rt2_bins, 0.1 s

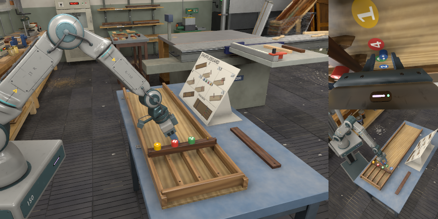R 633 223 882, 43 7 -90, -19 98 -1, 47. Base. Camera 604 -629 1419, -2 91 -42, 100 0 -3

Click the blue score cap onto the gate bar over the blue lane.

0 128 128 127 128 128 128 147 128 128 128
